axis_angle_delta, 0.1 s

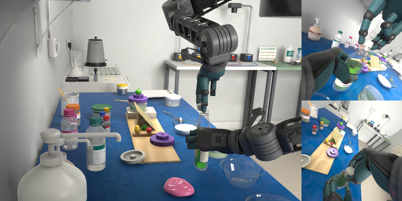R 296 39 193, 0 0 -100, -21 -98 0, 23, tips 15 23 124, 24 61 125, 7 61 125, -10 43 55. L 291 43 89, -4 -89 -46, -99 9 -10, 33, tips 16 -23 124, 21 -71 125, 4 -71 125, -12 -70 121. Base. Camera 584 889 433, -15 -96 -25, -99 14 3

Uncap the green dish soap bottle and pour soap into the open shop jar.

right position: 0.0 -0.1 -0.1; gripper: 0.8; thumb: 0.1 1.8 -0.4; index: -0.2 -0.8 -0.2; middle: -0.1 -0.7 -0.3; ring: 0.0 0.0 0.0
left position: 0.0 0.0 0.0; rotation: -0.44 0.89 0.08 0.1; gripper: 1.8; thumb: 0.1 -3.5 -1.3; index: 0.0 1.8 -0.5; middle: 0.1 1.3 -0.4; ring: 0.0 0.3 -0.1
base: 0.0 0.0 0.0
